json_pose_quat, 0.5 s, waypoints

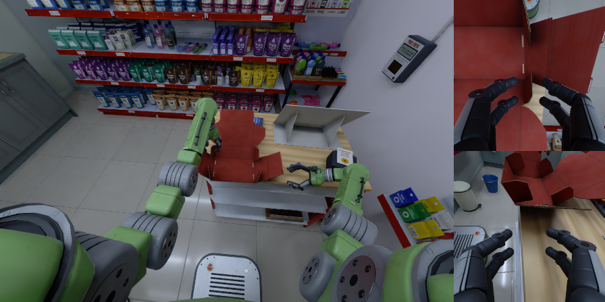R 525 -286 920, 22 79 -57, 97 -11 21, 55, tips 18 -35 146, 18 36 147, -18 36 147, -18 -36 147. L 632 131 981, 0 0 -100, 2 100 0, 37, tips 18 27 147, 18 -27 146, -18 -26 147, -18 26 146. Base. Head 5 52. Camera 110 4 1626, 62 5 -79, 8 -100 0
{"right": {"position": [0.525, -0.286, 0.920], "rotation": [0.230, -0.630, -0.625, -0.400], "gripper": 0.055, "thumb": [0.018, -0.035, 0.146], "index": [0.018, 0.036, 0.147], "middle": [-0.018, 0.036, 0.147], "ring": [-0.018, -0.036, 0.147]}, "left": {"position": [0.632, 0.131, 0.981], "rotation": [0.000, 0.008, 1.000, 0.001], "gripper": 0.037, "thumb": [0.018, 0.027, 0.147], "index": [0.018, -0.027, 0.146], "middle": [-0.018, -0.026, 0.147], "ring": [-0.018, 0.026, 0.146]}, "base": [0.000, 0.000, 0.000], "head": [0.079, 0.901]}

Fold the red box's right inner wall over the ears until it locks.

{"right": {"gripper": 0.056, "thumb": [0.018, -0.036, 0.146], "index": [0.018, 0.037, 0.147], "ring": [-0.018, -0.036, 0.146]}, "left": {"position": [0.632, 0.134, 0.940], "rotation": [-0.003, -0.003, 1.000, 0.002], "thumb": [0.018, 0.026, 0.146], "middle": [-0.018, -0.027, 0.146]}}
